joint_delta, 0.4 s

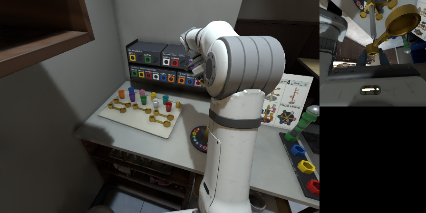R joints 5 18 85 -31 107 134, 471 -143 306, -52 -44 -73, 65 -76 0, 33. Torso joints 379. Base. Head -6 39. Camera 9 141 621, 77 -8 -63, -11 -99 0

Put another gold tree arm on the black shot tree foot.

R527500512509495514467 B500500500
